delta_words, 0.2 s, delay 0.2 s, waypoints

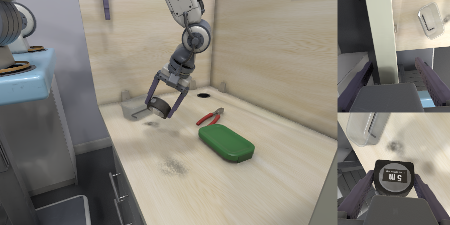R -35 243 581, -42 86 29, 84 49 -24, 71. L -251 -23 889, 0 100 0, 43 0 -90, 80. Camera 340, -1 41 91, 100 2 0

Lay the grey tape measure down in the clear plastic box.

R left 44 up 10 away 88 tipaway 16 ccw 23 tipright 8 close 10 L right 0
